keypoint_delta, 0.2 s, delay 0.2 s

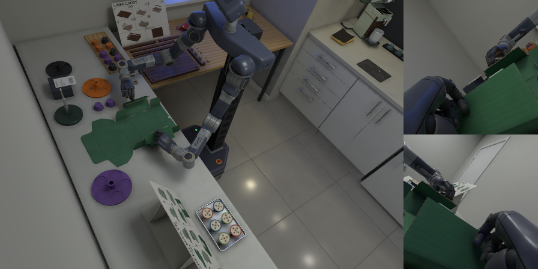R -207 1265 1155, 23 72 -65, 23 -69 -68, 21, tips 16 21 106, 17 72 107, 6 43 72, -10 40 63, -21 40 58. L -29 1265 897, -52 72 45, 55 69 -47, 23, tips 16 -19 106, 17 -71 107, 6 -44 68, -10 -41 60, -21 -40 55. Base. Camera 1334, 13 79 60, 99 -16 0

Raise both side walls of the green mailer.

R486493515485524539490527519t501495501i499506501m500500502r500500503l500500501 L509493482529523471515529481t500501501i499494502m500500506r500499505l500500505 B500500500
